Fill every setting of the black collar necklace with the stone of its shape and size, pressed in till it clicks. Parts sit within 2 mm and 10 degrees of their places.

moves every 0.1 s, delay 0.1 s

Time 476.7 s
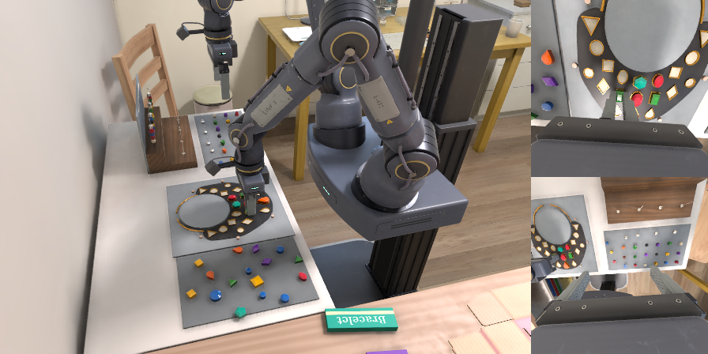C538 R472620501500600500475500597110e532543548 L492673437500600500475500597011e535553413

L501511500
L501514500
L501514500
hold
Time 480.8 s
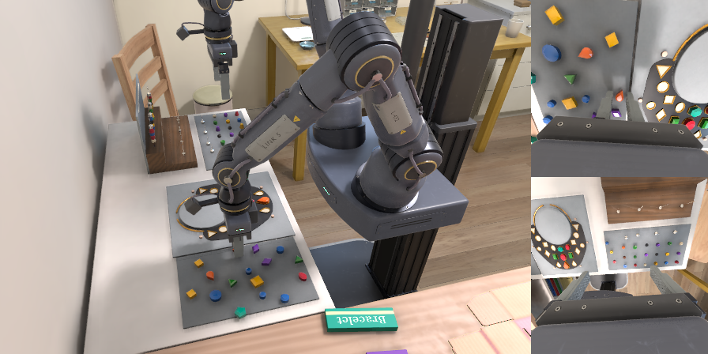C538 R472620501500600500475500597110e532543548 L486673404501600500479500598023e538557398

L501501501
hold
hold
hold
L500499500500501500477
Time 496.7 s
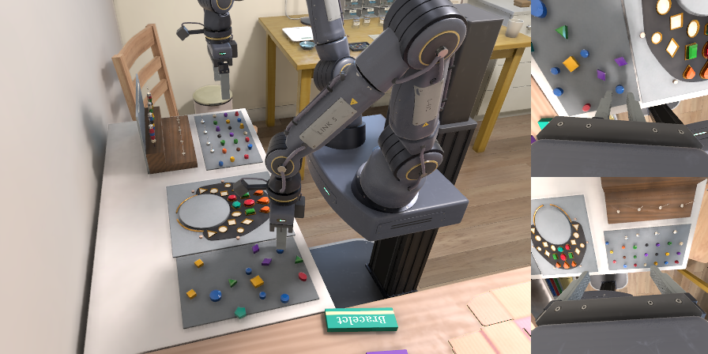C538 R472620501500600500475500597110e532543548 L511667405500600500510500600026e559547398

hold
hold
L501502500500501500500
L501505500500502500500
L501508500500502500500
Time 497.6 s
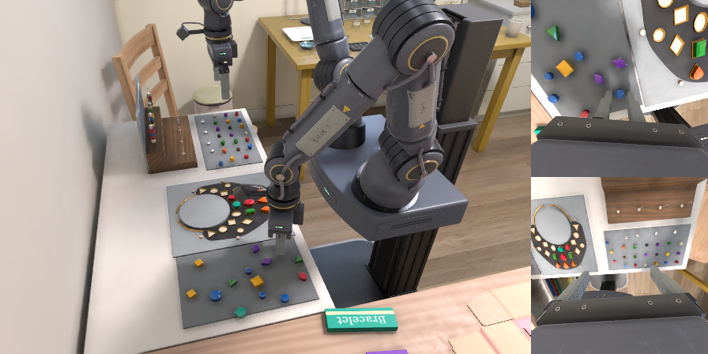C538 R472620501500600500475500597110e532543548 L510673405501600500514500599026e554549397

L501503501
L501501500
hold
hold
hold
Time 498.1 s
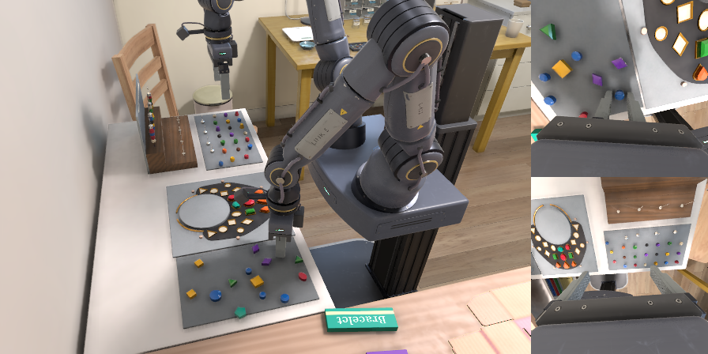C538 R472620501500600500475500597110e532543548 L511674405500600500514500599026e553550397

L500500500500500500474
hold
L501499501
hold
hold
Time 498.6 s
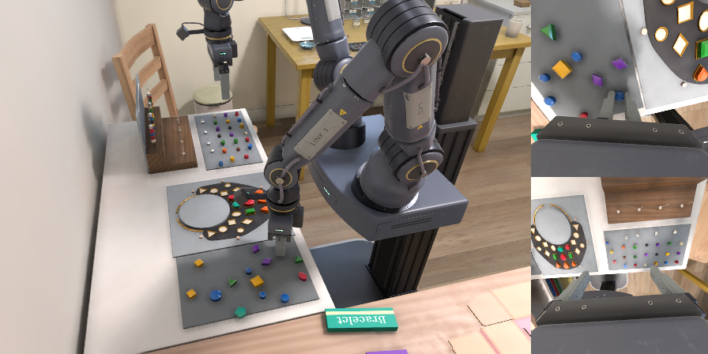C538 R472620501500600500475500597110e532543548 L510673405500600500514500599016e553550397

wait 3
L501493500
L500487500500501500500
L494483503
L487483508500502500500
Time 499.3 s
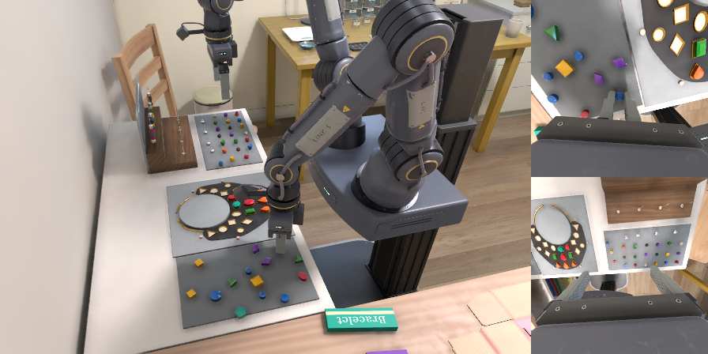C538 R472620501500600500475500597110e532543548 L510671405500600500514500599016e556549397

L473489514500505500500
L459496520500507500500e471511501
L451500524500509500500
L449501525500509500500
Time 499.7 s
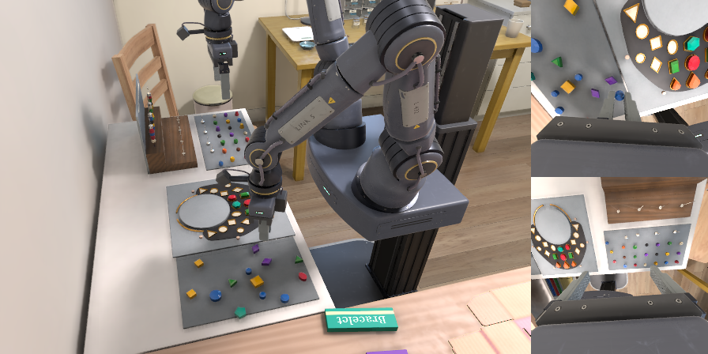C538 R472620501500600500475500597110e532543548 L496666412501600500523500597016e546552399

L456503523500508501500
L466506518500506501500
L479508510500504501500
L491509504
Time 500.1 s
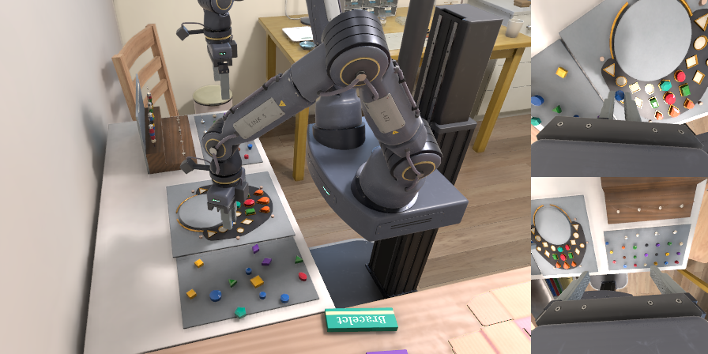C538 R472620501500600500475500597110e532543548 L479668420501600500532500595016e535557402

L498507501
L500505500
hold
hold
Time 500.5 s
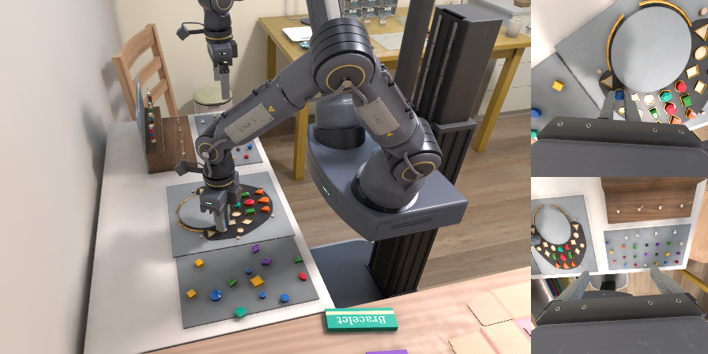C538 R472620501500600500475500597110e532543549 L476671422500600500534500594016e531560402

hold
hold
L501501501
L501502501
L501502500
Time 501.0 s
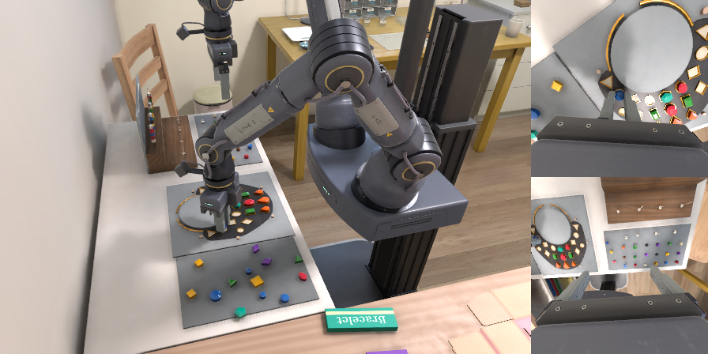C538 R472620501500600500475500597110e532543548 L476672422500600500534500594016e531560402

L501503500
L501505500
L501507500
L501511500
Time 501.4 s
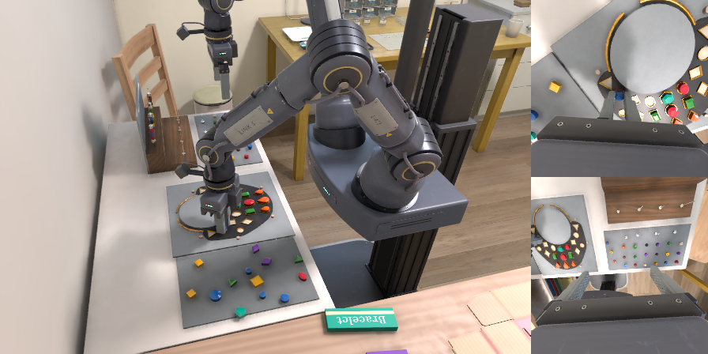C538 R472620501500600500475500597110e532543548 L476673422500600500534500594016e530560402

L501514500
L501514500
hold
hold
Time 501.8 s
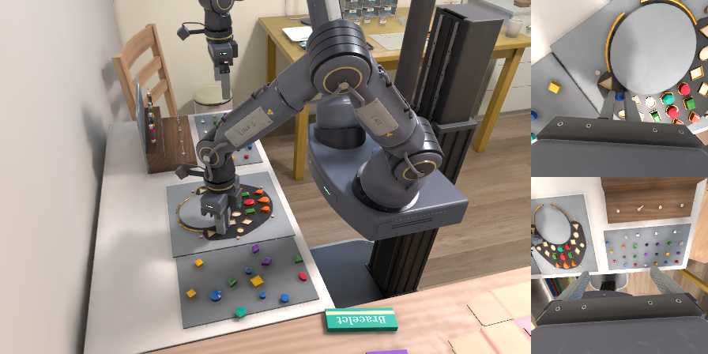C538 R473620501500600500475500597110e532543548 L476673422500600500534500594016e530561402

L501506500500500499510
L501501500500500499507
L501499500
L501499501
hold
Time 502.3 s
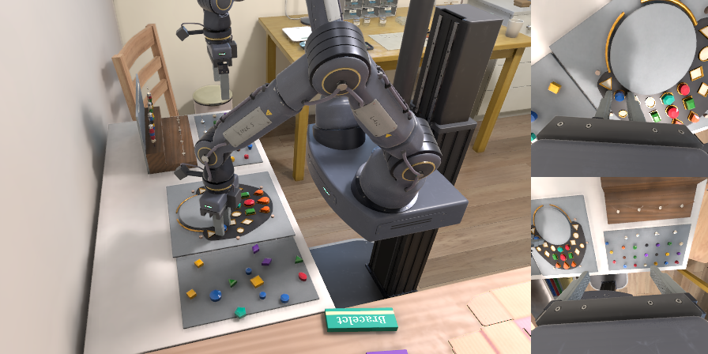C538 R472620501500600500475500597110e532543548 L476673422501600500534500594026e530561402

L501498500
L501493500
L501487500
L499484497500496501500
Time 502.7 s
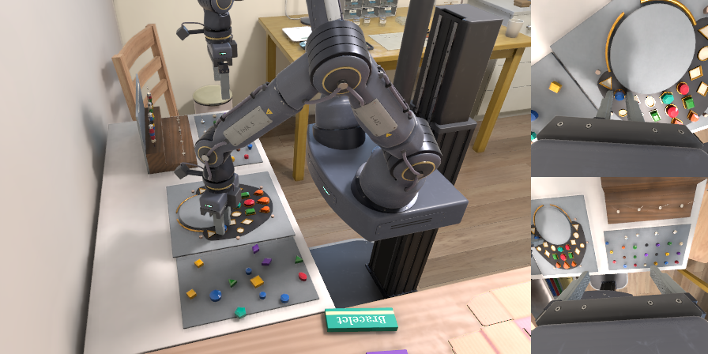C538 R472620501500600500475500597110e532543549 L476671422501600500534500594023e531560402

L498483492500491500500
L495489485500483500500
L492496478500474500500
L490499474500469500500
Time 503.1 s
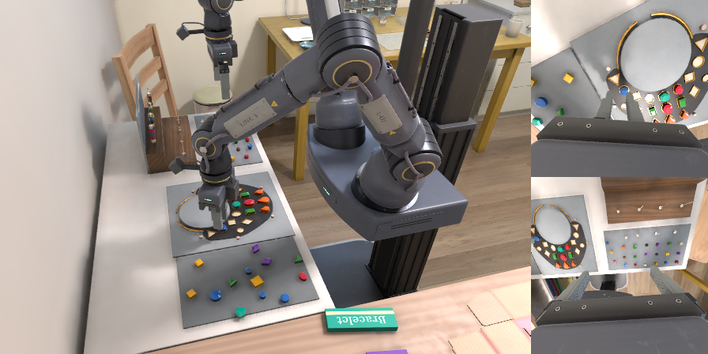C538 R472620501500600500475500597110e532543549 L475666418500600500520500598023e534558402

L489500471500466500500
L489501471500466500500
L489501471500467500500
L490501473500469500500
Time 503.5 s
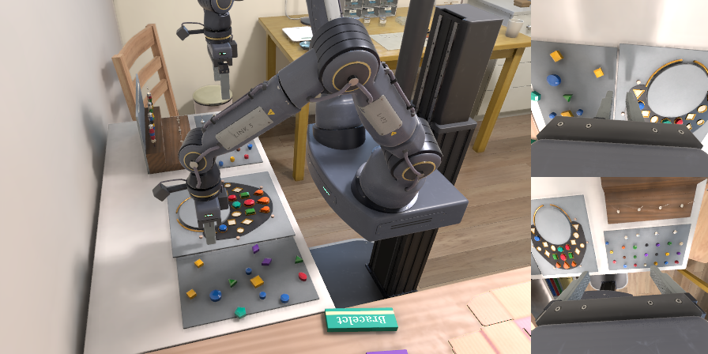C538 R472620501500600500475500597110e532543548 L470666406501600500471500596023e532560401

L492501478500474501500
L495501486499483501500
L498500493499491500500
hold
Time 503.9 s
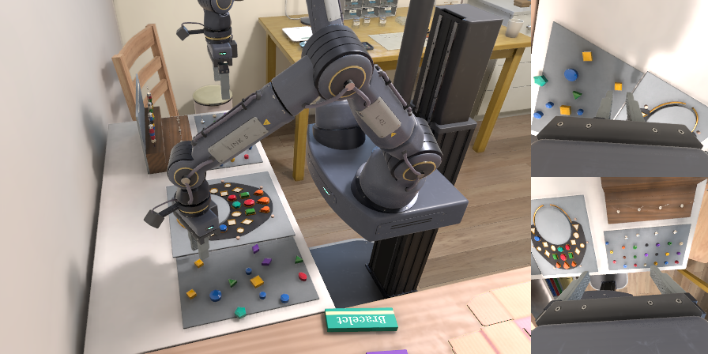C538 R472620501500600500475500597110e532543549 L466667396500600500436500577023e529562401

hold
hold
L501502500
L501505500
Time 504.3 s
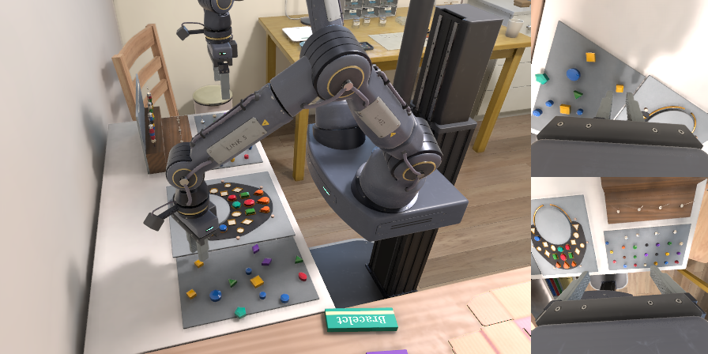C538 R472620501500600500475500597110e532543549 L466667396501600500435501576023e529562401

L501508500
L501509500
L501510501
L501509501
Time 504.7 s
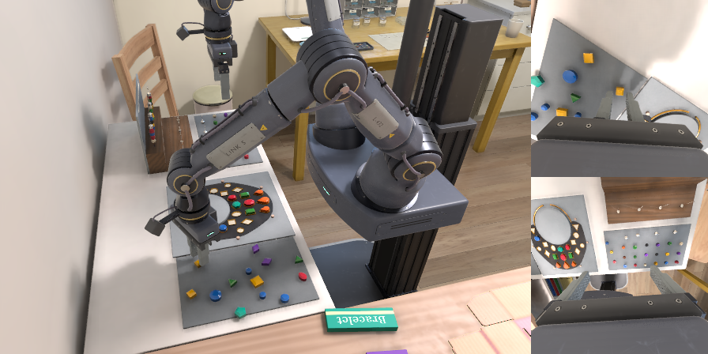C538 R472620501500600500475500597110e532543549 L466671396501600500435501576023e528563401

L501506500
L501503500
L501501500
hold
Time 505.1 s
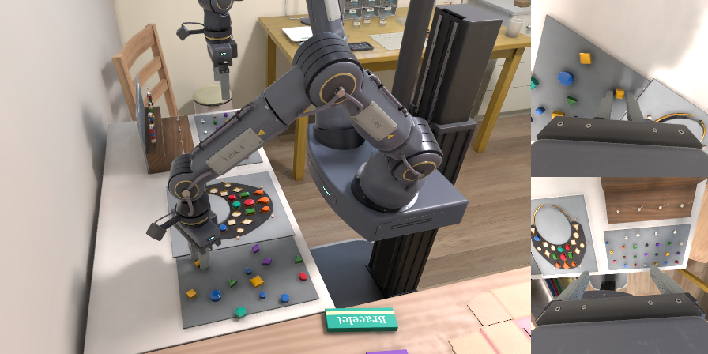C538 R472620501500600500475500597110e532543549 L466674396501600500435501576023e526565401

hold
L500499500500500500477
hold
hold
hold
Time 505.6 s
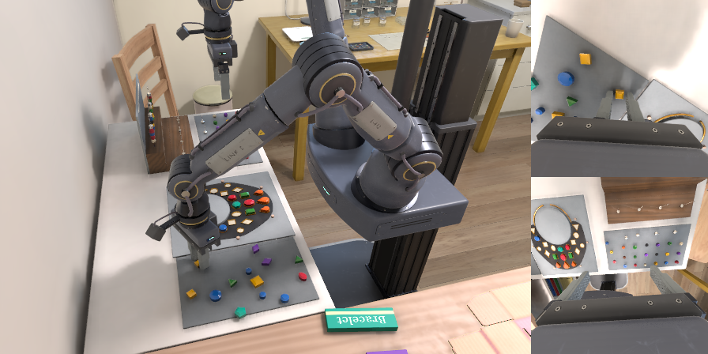C538 R472620501500600500475500597110e532543549 L466674396501600500435501576023e526565401

hold
hold
hold
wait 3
L501493501
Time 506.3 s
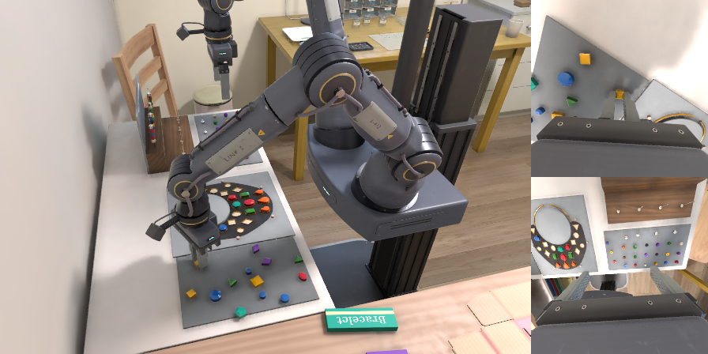C538 R472620501500600500475500597110e532543549 L466674396501600500435501576014e526565401

L502487502
L504483506500503500500
L508482513500506500500
L514488527500511500500
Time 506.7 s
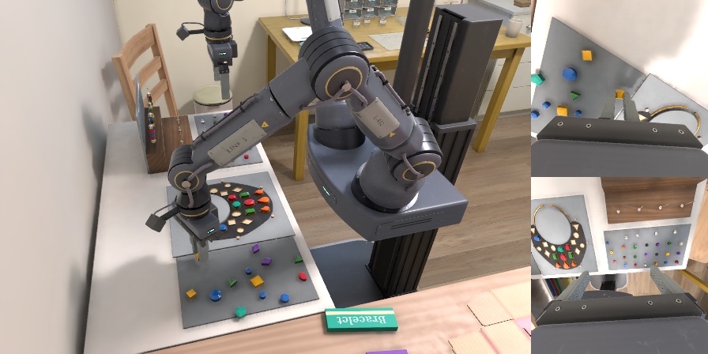C538 R472620501500600500475500597110e532543549 L467667399501600500438501579014e530561402

L520496539500516500500
L524499547500520500500
L524501549501520500500
L522504545501518500500e504494508
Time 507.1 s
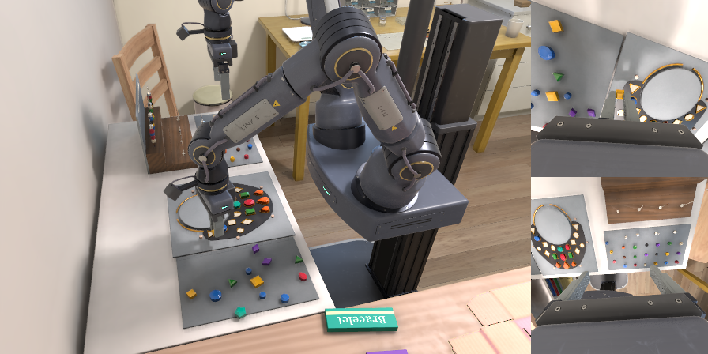C538 R472620501500600500475500597110e532543548 L475666415500600500459500591014e533557406

L518506534500514500500
L511508520500509500500
L506509510
L503508503500501500500
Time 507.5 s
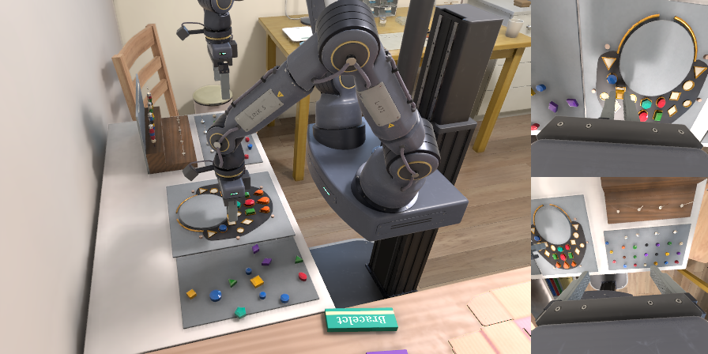C538 R472620501500600500475500597110e532543548 L482670428500600500476500597014e533555410

L501505500
L500502500
hold
hold
